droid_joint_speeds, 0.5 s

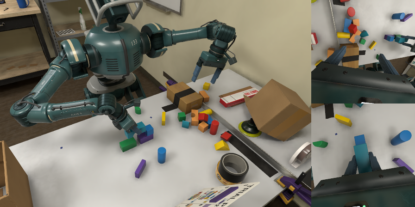R joints 72 49 -73 114 95 -71 -29, 413 -93 93, 0 50 -86, 100 1 1, 34. L joints 107 58 -86 99 117 -97 35, 433 241 242, -5 -30 -95, -17 -94 31, 97. Torso joints 259. Base. Camera 999 -353 744, -67 41 -63, 52 85 0

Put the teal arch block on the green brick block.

[-0.08, -0.01, -0.10, 0.00, -0.14, 0.12, 0.01, 1.00, 0.00, 0.00, 0.00, 0.00, 0.00, 0.01, 0.00, 0.11, 0.003, 0.000, 0.000, 0.000]
